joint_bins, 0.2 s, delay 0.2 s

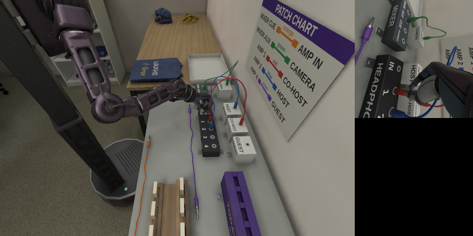R joints -19 39 9 102 6 -45 -4, 388 -461 99, 9 -59 -80, 99 14 1, 0, tips 13 31 104, 14 46 105, 6 36 58, -8 35 51, -18 34 46. Torso joints 814. Base. Camera -51 -793 630, 43 54 -72, 75 -66 -4

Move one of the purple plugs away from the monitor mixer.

127 122 137 136 140 119 140 40 128 128 128 128 128 128 128 128 128 128 128 128 128 128 129 128 128 128 128
